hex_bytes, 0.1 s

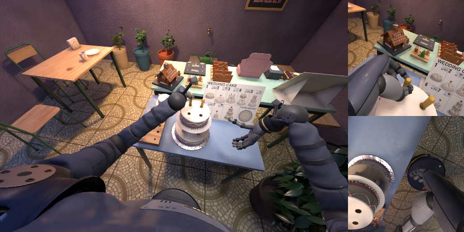R 272 480 288, -80 48 36, 40 88 -27, 96, tips 15 -28 114, 21 121 114, 4 122 116, -13 122 112, -29 118 91. L 97 441 496, 66 66 36, 48 0 -88, 3, tips 15 -34 124, 16 -61 125, 6 -44 64, -10 -42 57, -22 -41 52. Base. Head 13 52. Camera 785, 0 78 62, 100 0 0

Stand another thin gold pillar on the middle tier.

8008008008008008000008008008008008008008008008008008008008008008007B981084A800800800FFF8118078058027F3809800800800800800800800800800800800800800800
